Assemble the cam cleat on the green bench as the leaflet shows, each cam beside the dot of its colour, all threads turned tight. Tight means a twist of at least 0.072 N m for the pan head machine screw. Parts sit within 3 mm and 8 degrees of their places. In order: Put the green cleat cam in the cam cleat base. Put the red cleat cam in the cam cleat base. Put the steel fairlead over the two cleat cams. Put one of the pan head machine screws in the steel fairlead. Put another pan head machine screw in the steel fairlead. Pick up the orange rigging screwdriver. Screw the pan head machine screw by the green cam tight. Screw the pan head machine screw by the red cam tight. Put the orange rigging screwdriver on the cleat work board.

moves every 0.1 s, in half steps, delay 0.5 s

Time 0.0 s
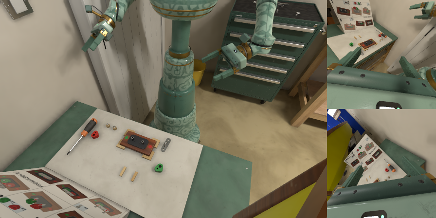C548 R419591415448542425438542566110e473545520 L544602394410539480476495597110e613551468

hold
B502502500
B506508500
B512517500
B518525500
B524531500
B529537500
B532542499
B534546499
B536548500
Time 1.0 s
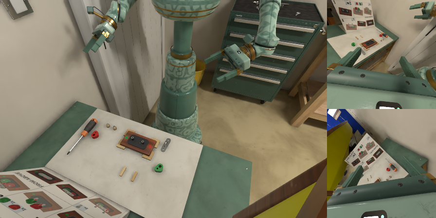C548 R422591412449542425438542566110e477545517 L548602390410539480476495597110e616551465

B536548500
B535547500
B533544500
B530540500
B526534500
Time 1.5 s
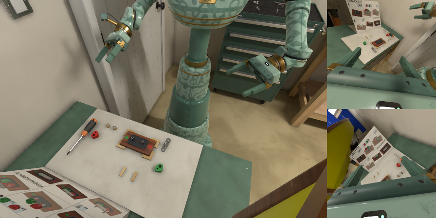C548 R442591391448542425438542566110e495545498 L567602370410539480476495597110e635551446

B521527500
B514520500
B508512500
hold
hold
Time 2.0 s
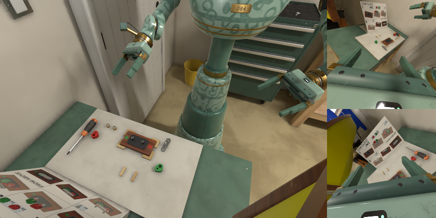C548 R463591370448542425438542566110e516545476 L588603348410539480476495597110e656551424

hold
hold
hold
L502500499
hold
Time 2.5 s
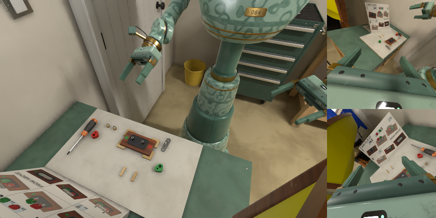C548 R470591363448542425438542566110e524546468 L595603342410539480476495597110e664551416

hold
hold
hold
R502500499
R504504494500502496500
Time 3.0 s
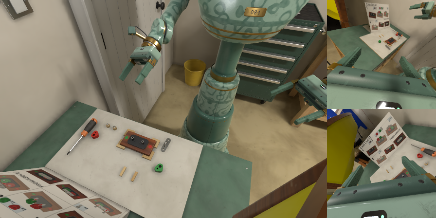C548 R469591363448542425438542566110e524545468 L595603342410539480476495597110e664551416

R509514481500506489500
R517524464501508482500e494520468
R527532447501512473500e487526456
R540538432501514467500e486530438
R554540419505516463500e485532423
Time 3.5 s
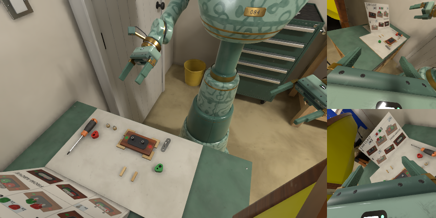C548 R470591363449543426439543567110e524546468 L594602342410539480476495597110e664551416

R565536410509516461500e482532410
R575530403513514459500e478530398
R579520401516514462500e477524390
R577506408522512471500e476514383
R561498431528512479500e478502387
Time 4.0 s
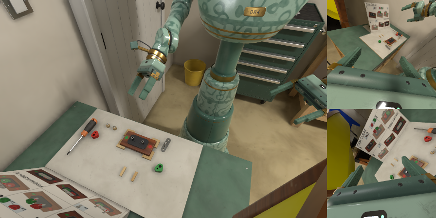C548 R479601347453556432460555573110e522553453 L594602342410539480476495597110e664551416

R539496461535514489500e481494399
R519492483539514498500e487490412
R504484494537512505500e490486419
R495474498535510510500e491482425
R488464499533510516500e491480430
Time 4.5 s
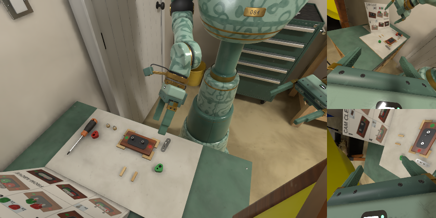C548 R497605324465577446485552584110e518558429 L594602342410539480476495597110e664551416

R486458498530508517500e491480436
R483454497525506517500e493478446
R481456497521506517500e495480454
R483460497515504515500e497482464
R485468496510502513500e498486475
